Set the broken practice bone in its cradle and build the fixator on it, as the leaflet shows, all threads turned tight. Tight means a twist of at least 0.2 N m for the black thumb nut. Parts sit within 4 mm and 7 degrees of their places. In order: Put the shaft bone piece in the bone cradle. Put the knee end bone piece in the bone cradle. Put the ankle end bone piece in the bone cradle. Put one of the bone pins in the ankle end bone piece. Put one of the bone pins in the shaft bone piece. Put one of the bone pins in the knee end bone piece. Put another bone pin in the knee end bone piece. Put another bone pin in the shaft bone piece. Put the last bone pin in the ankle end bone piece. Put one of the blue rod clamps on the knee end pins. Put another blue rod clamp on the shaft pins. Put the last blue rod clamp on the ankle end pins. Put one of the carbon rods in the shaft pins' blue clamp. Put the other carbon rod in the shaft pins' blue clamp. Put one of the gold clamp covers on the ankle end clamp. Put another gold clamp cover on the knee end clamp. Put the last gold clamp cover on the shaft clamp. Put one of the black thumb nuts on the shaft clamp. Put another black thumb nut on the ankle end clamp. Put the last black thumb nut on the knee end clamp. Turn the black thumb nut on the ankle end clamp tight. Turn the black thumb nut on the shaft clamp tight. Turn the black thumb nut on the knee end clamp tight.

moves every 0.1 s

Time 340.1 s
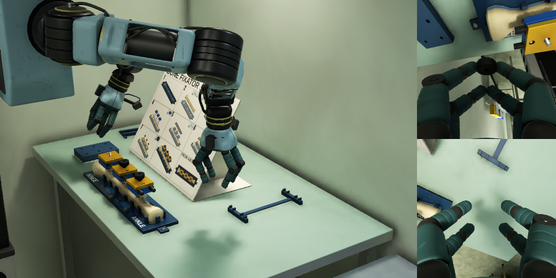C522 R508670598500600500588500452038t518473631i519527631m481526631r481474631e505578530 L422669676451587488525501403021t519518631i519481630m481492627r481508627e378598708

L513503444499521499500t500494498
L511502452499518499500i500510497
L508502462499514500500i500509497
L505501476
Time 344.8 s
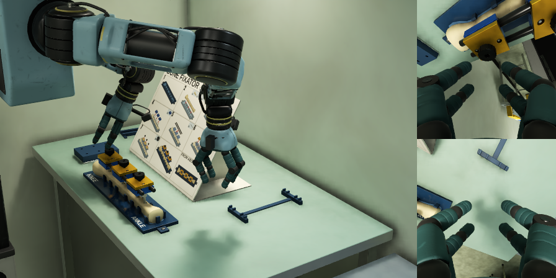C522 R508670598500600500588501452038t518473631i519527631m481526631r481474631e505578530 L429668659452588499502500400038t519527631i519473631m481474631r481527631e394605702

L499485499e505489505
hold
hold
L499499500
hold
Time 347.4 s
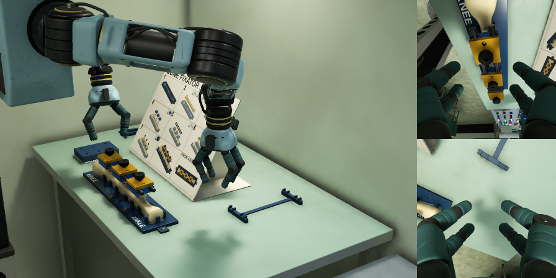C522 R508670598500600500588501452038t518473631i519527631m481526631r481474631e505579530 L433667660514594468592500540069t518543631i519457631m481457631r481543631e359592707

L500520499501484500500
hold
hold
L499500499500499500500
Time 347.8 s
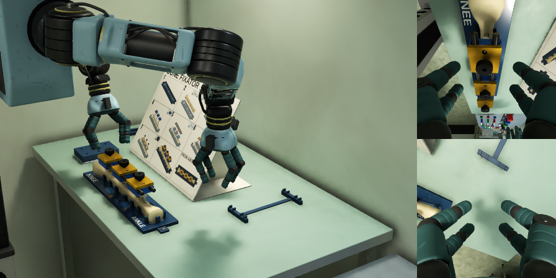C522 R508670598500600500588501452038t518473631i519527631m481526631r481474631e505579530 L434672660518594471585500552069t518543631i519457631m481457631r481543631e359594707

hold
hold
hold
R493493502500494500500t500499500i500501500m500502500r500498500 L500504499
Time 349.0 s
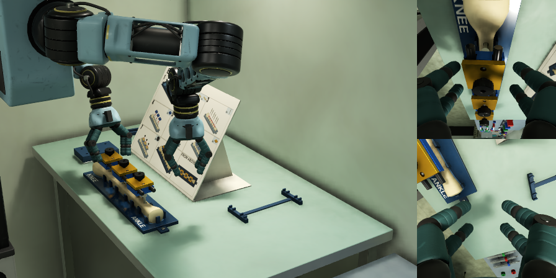C522 R488667607501600496597500522040t518472631i519528631m481528631r481472631e507578542 L434682660518594471585500553069t518543631i519457631m481457631r481543631e361598705

R459499515498461500500 L499510499
R459499515498460499500 L499505499
R460499516498461499500
R460500515499461499500
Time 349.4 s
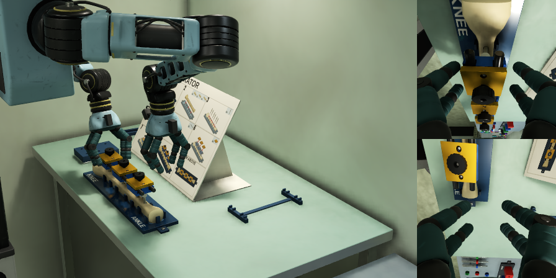C522 R474667612504600495577500563040t518472631i519528631m481528631r481472631e506577554 L434684660518594472585499553069t518543631i519457631m481457631r481543631e361599705

R463501514499464499500
R468506511500469499500
R475510509500476499500
R484509505500485500500
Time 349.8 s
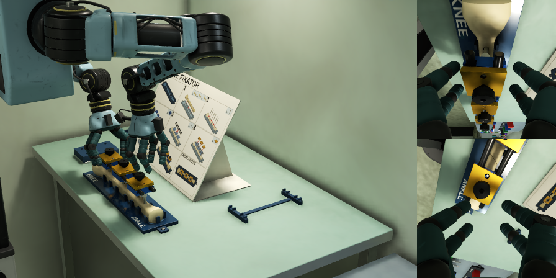C522 R464669617507600496551500586040t518472631i519528631m481528631r481472631e503579565 L434684660518594472585499553069t518543631i519457631m481457631r481543631e361599705

R492505502
hold
hold
R500500498500500500500
hold
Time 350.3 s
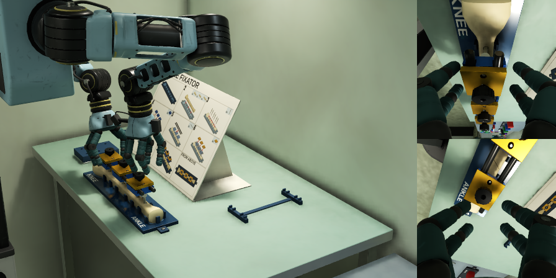C522 R463670617507600496547500588040t518472631i519528631m481528631r481472631e502579567 L434684660518594472585499553069t518543631i519457631m481457631r481543631e361599705

hold
hold
R500500498
R501500497
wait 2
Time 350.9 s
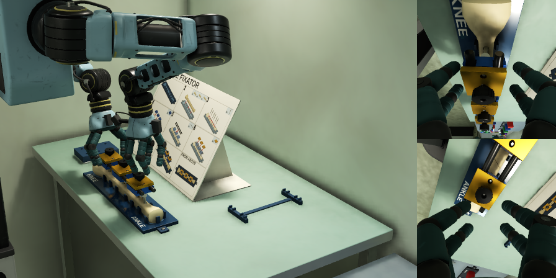C522 R463670617507600496548500588040t518472631i519528631m481528631r481472631e502579567 L434684660518594472585499553069t518543631i519457631m481457631r481543631e361599705

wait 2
R497501499 Lt500488500i500512500m500512500r500488500
R496503498
R495505498 Lt500498500i500504500m500504500r500496500
R496506498 Lt500491499i500516498m500516498r500484498
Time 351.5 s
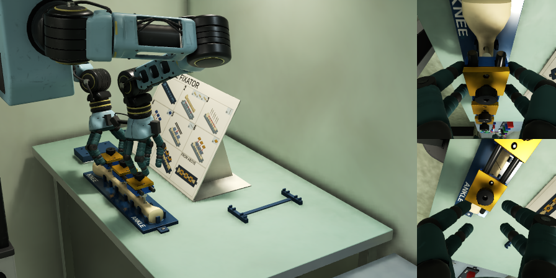C522 R463671616507600496548500588040t518472631i519528631m481528631r481472631e502580567 L434684660518594472585499553051t519534631i519466631m481466631r481534631e361599705

R497509498 Lt500481496i500529492m500529492r500471492
R498511498 Lt500473492i500538486m500538486r500462486
R499511498 Lt500478494i500532489m500533489r500467489
R500509499 Lt500483496i500527492m500527492r500474492
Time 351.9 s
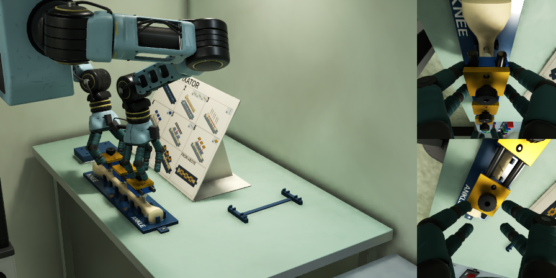C522 R462675616507600496548500588040t518472631i519528631m481528631r481472631e501582568 L434684660518594472585499553046t519531630i519469631m481469631r481531631e361599705

R500507499 Lt500487497i500522494m500522494r500479494
Lt500490498i500518496m500518496r500482496
R499502499 Lt500491499i500516497m500516497r500485497
Lt500492499i500515497m500515497r500486497
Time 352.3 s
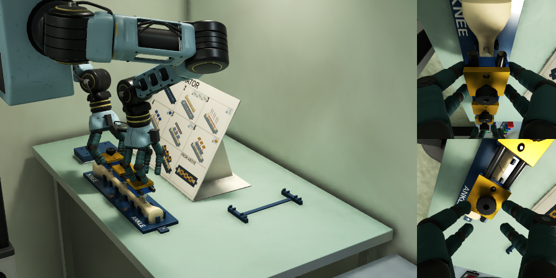C522 R462676616507600496548500588040t518472631i519528631m481528631r481472631e501583568 L434684660518594471585499553047t519532631i519469631m481469631r481532631e361599705

Li500514497m500514497
Lr500487497
R500500498 Lr500486497
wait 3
L500499498
hold
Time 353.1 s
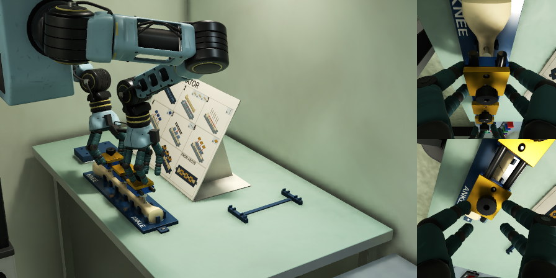C522 R462677616507600496548500588040t518472631i519528631m481528631r481472631e501583568 L434684660518594472585500553047t519532631i519469631m481469631r481532631e361599705

hold
Rt500511500i500489500m500489500r500511500
R500500499t500506499i500491498m500491499r500508499
Rt500503500i500496500m500497500r500503500
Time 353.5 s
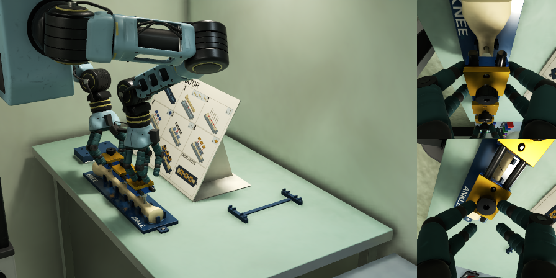C522 R462677616507600496548500588026t518479631i519521631m481521630r481479630e501583568 L434684660518594472585499553047t519532631i519469631m481469631r481532631e361599705

Rt500504500i500495500m500496500r500504500
Rm500497501r500503501
hold
Rt500504499i500493498m500494499r500505499
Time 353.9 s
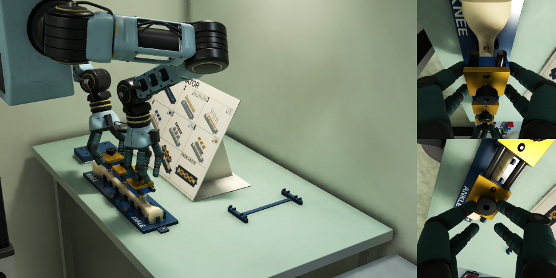C522 R462677616507600496548500588022t518481631i519519631m481518631r481481631e501583568 L434684660518594472585499553047t519532631i519469631m481469631r481532631e361599705

Rt500512495i500480492m500482493r500517493
Rt500518492i500472486m500475487r500525487
Rt500515494i500477489m500483491r500518491
R499500498500507500500t500514495i500478491m500492497r500508497
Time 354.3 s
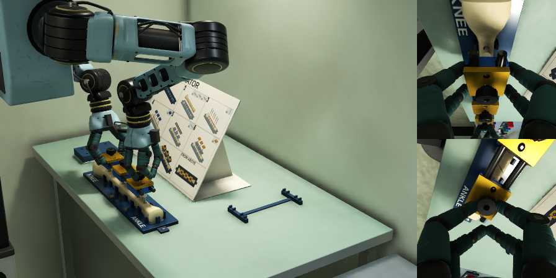C522 R462677616507600496548500588019t518483630i519518631m481505626r481494626e501583568 L434684660518594471585499553047t519532631i519469631m481469631r481532631e361599705

R498500496500519500500t500512497i500481493m500496499r500504499
R496500494500536500500t500511497i500482494m500497500r500503500
R494500493501552500500t500510497i500484494m500498499r500502499
R492500493500564500500t500508498i500487496m500501501r500499501
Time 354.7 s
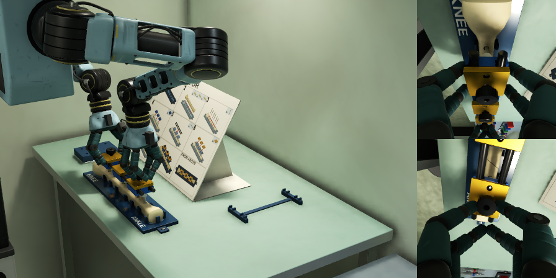C522 R461677615505600493580500560020t518482631i519518631m481506627r481493627e501586567 L434684660518594471585499553047t519532631i519469631m481469631r481532631e361599705

R490500495500570500500t500505498i500490497m500504501r500496501
R490500496500572500500t500504499i500492498m500506502r500495502
R489500498500572499500t500503499i500494498m500506502r500494502
R489500501500572499500m500505502r500495502
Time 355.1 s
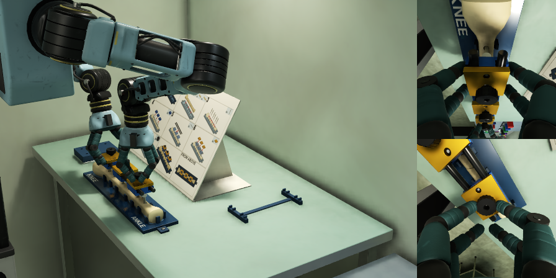C522 R457677614498600492598500482021t518481631i519519631m481512629r481488629e501593562 L434684660518594472585499553047t519532631i519469631m481469631r481532631e361599705

R490501503500572500500t500504499i500493498m500502501r500497501e497517490
R491501505500572500500t500505499i500491498m500499500r500501500
R493500506501573500500t500506498i500490497m500497499r500503499
R494500508500573500500
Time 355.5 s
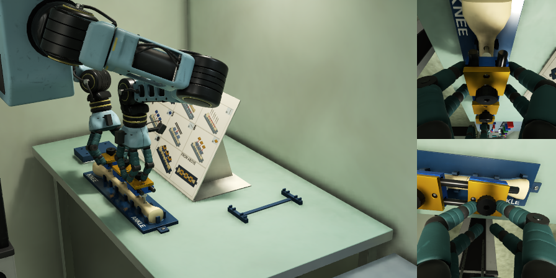C522 R454677617493600496553500415021t518482631i519519631m481512629r481488629e499599559 L434684660518594472585499553047t519532631i519469631m481469631r481532631e361600705

R496500509500573500500m500499499r500501499
R498501509500572500500t501505499i500491497m500501500r500499500
R501501509500572499500t501504499i500492497
R503500509500572500500
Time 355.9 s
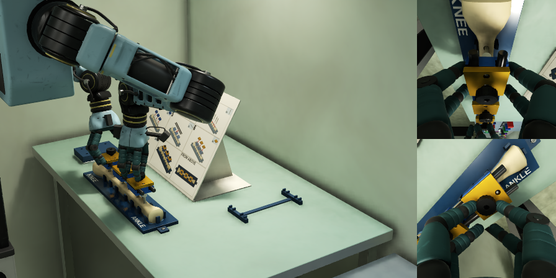C522 R454677620492600502472499404021t519482631i519519631m481512629r481488629e497605555 L434684660518594472585499553047t519532631i519469631m481469631r481532631e361600705

R505500508500572500500t500505499i500491497
R506500507501572500500i500490497m500499500r500501500
R508500505500572499500t500506498i500489496m500498499r500502499
R509501504500573499500i500490497r500502500
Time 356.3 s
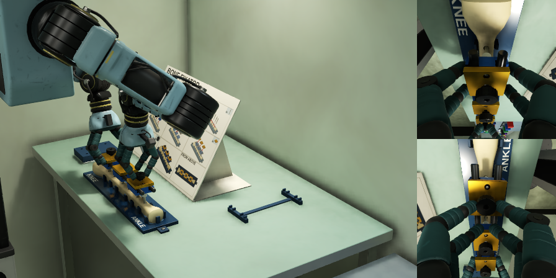C522 R456677623496600507410500456021t519482631i519518631m481511629r481489629e493612552 L434684660518594472585499553047t519532631i519469631m481469631r481532631e361600705

R510501502500573500500m500499500r500501500
R510501499501573500500e486517492
R510500497501572500500
R510500495500568499500
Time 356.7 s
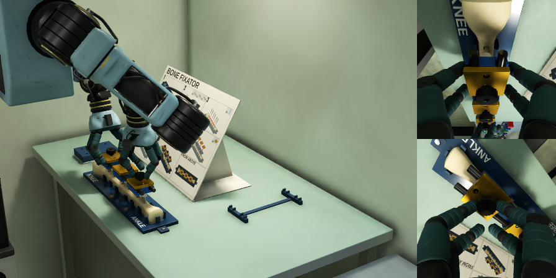C522 R460677623503600508407500537020t519482631i519519631m481510629r481489629e488618549 L434684660518594472585499553047t519532631i519469631m481469631r481532631e361600705

R508500495500560499500t500505499i500491497m500501500r500499500
R505500495500545499500
R503500497501526500500t500504499
R501500498501511500500m500501500r500499500
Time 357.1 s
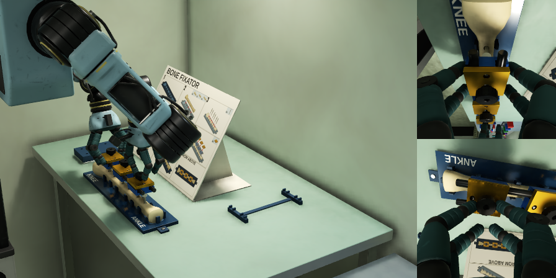C522 R462677622506600505436500576021t519482631i519518631m481511629r481489629e484622547 L434684660518594472585499553047t519532631i519469631m481469631r481532631e361600705

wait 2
Rt500506499i500490497m500499500r500501500
Rt500505499i500492498
Rt500502500i500497500
R499499499t500499500i500501500m500502500r500498500
Rt500496500i500503500m500504500r500496500
R499500499500498500500t500494499i500505499m500506500r500494500
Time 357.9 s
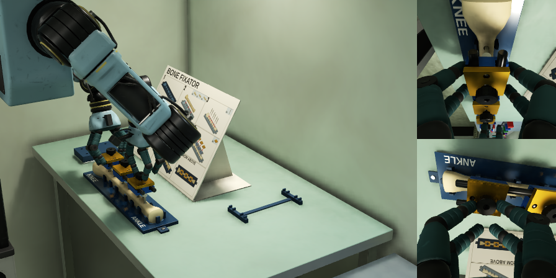C522 R462677622506600505436500577024t519480631i519520632m481512629r481487629e484622547 L434684660518594472585499553047t519532631i519469631m481469631r481532631e361600705

R498500500500488500500t500494499i500506499m500510501r500491501
R497499501500474500500t500497500i500504500m500509502r500491502
R494498502500456500500i500502500m500508502r500493502
R492498503500442500500r500495501
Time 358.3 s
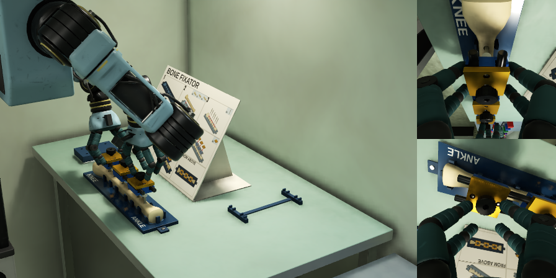C522 R461677623505600507419500559034t519475631i519525631m481521630r481479630e486621548 L434684660518594472585499553047t519532631i519469631m481469631r481532631e361600705

R490499502500434500500r500497501
R490499500500431500500e517479509
R489499498500430500500m500501500e517479509
R490499496500430500500e516479509
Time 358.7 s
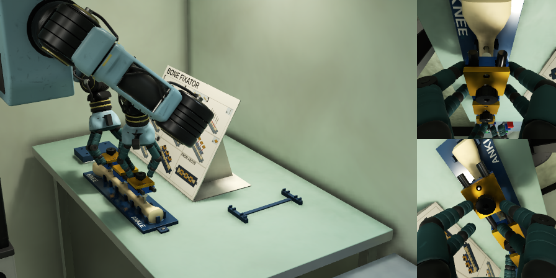C522 R458676624499600508401500486034t519475631i519525631m481524631r481476631e491614550 L434684660518594472585499553047t519532631i519469631m481469631r481532631e361599705

R490499494500430500500
R491499492500430501500
R493499490500429501500
R495500489500429501500
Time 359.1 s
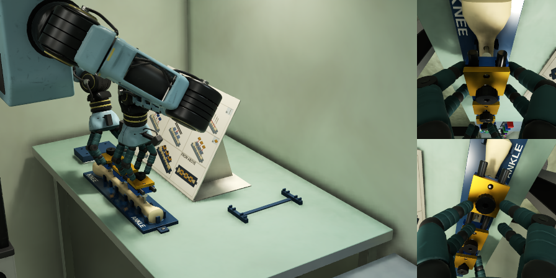C522 R455676622493600505442500418034t519475631i519525631m481524631r481476631e495608553 L434684660518594472585499553047t519532631i519469631m481469631r481532631e361600705

R497500488500429500500
R498500488500430500500
R500499488500430500500
R502499489500430500500
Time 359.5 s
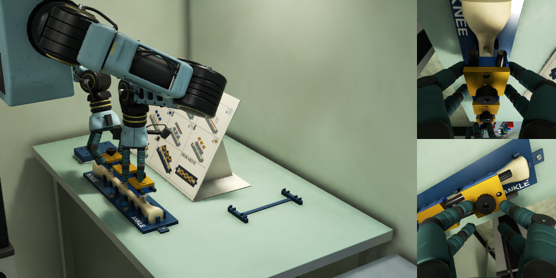C522 R454676618492600498520500402034t519475631i519525631m481524631r481476631e498602556 L434684660518594472585499553047t519532631i519469631m481469631r481532631e361600705

R505499490500430500500
R507500491500429500500
R508500492500429500500
R509500494499429500500
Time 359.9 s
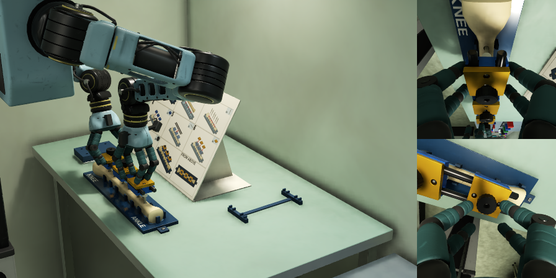C522 R456676615496600493585500448034t519475631i519525631m481524631r481476631e500596560 L434684660518594472585499553047t519532631i519469631m481469631r481532631e361600705

R509499496500430500500e503478514
R510499498500430500500
R510499500500430500500
R510500502500430500500
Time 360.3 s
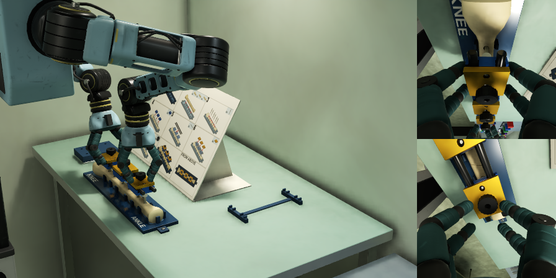C522 R459676615502600492597500526034t519475631i519525631m481524631r481476631e501589564 L434684660518594471585499553047t519532631i519469631m481469631r481532631e361599705

R508500505500429500500
R507499506500429500500
R505499508500429500500
R504500508500430500500
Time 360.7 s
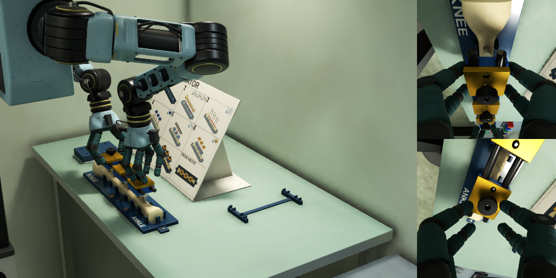C522 R462676617507600496547500588034t519475631i519525631m481524631r481476631e501583568 L434684660518594472585499553047t519532631i519469631m481469631r481532631e361599705

R501500509500430500500
R500501509500431500500
R498501507500437500500
R497501505500448500500
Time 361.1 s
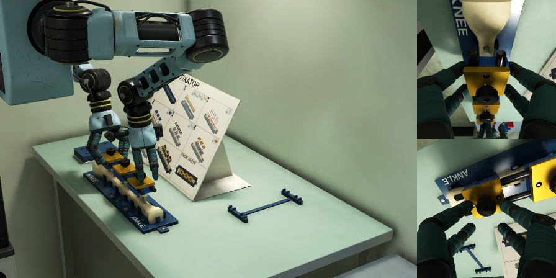C522 R463677620508600502470500595034t519475631i519525631m481524631r481476631e500578572 L434684660518594472585499553047t519532631i519469631m481469631r481532631e361599705

R497500503500466500500
hold
hold
hold
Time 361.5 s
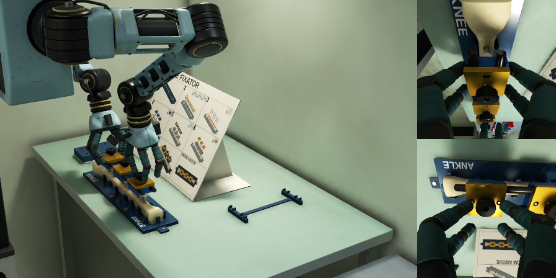C522 R462677621506600504443500582034t519475631i519525631m481524631r481476631e499576574 L434684660518594472585499553047t519532631i519469631m481469631r481532631e361599705

hold
R501500499t500505500i500495500m500495500r500505500
R502500499
Rt500505500r500505500
R501500499500502500500t500504500i500495500m500496500r500504500
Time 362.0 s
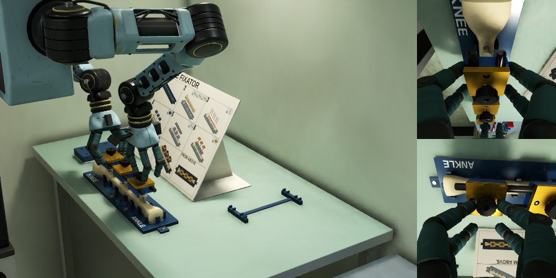C522 R462677622506600504443500582025t519480631i519521631m481520631r481480631e499576574 L434684660518594471585499553047t519532631i519469631m481469631r481532631e361599705

R501499498500512500500t500506498i500491497m500491497r500509497
R502499495500526499500t500514495i500480492m500480492r500520492
R502499492501544499500t500519492i500472487m500473487r500527487
R502500490501557500500t500516493i500475489m500482491r500518491
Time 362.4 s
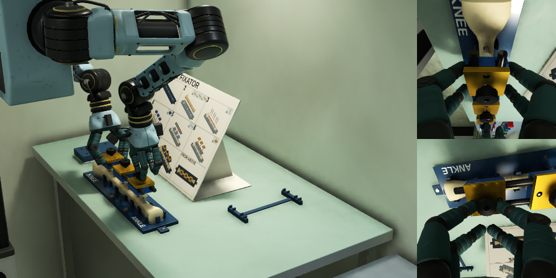C522 R463677621508600503465500594020t519483630i519519631m481506626r481494626e500577573 L434684660518594471585500553047t519532631i519469631m481469631r481532631e361599705

R500500488501566500500t500515495i500477491m500491496r500509496
R498499488500569500500t500512496i500481493m500495498r500506498
R496499489500570500500t500510497i500483494m500497499r500504499
R494500490500571500500t500508498i500485495m500499500r500502500
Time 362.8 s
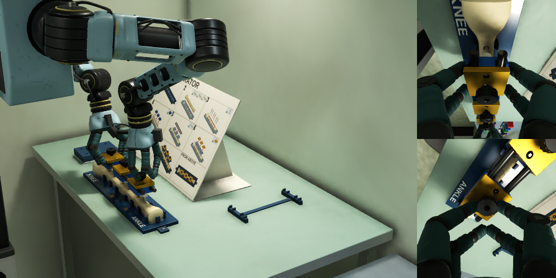C522 R463677617508600497540500592020t519483630i519519631m481506627r481494627e501583569 L434684660518594472585499553047t519532631i519469631m481469631r481532631e361599705

R493500491500571500500t500507498i500488496m500501501r500499500
R491500492500571500500t500506498i500490497m500503501r500497501
R490500494500570500500t500505499i500492498m500504502r500496502
R490500495500570500500t500504499i500494498m500505502r500495502
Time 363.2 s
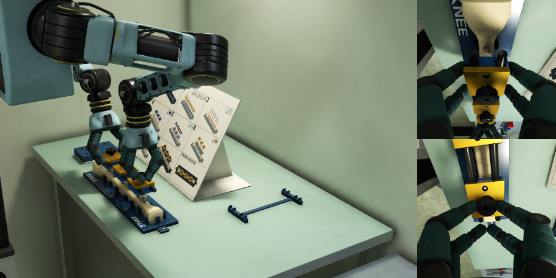C522 R460677615502600492594500533021t518482631i519519631m481509628r481492628e501590564 L434684660518594471585499553047t519532631i519469631m481469631r481532631e361599705

R490500498500570499500t500503499
R490500500500571499500i500495499m500504501r500496501
R490500502500571499500e497516490
R490500504501571500500t500505499i500493498m500501500r500500499
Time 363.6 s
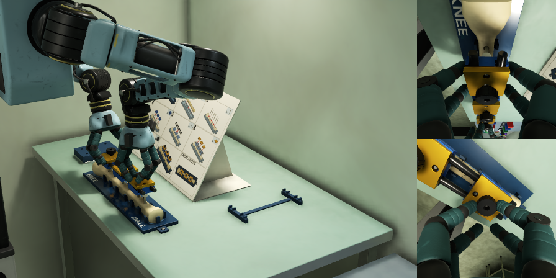C522 R457677615496600492589500454022t518481631i519520631m481513630r481487630e500596561 L434684660518594472585499553047t519532631i519469631m481469631r481532631e361599705

R492500506501570500500t500506498i500490497m500497499r500503499
R494500507501570500500t500507498i500489496m500495498r500505498
R496500508500571500500
R498500509500571500500m500497499
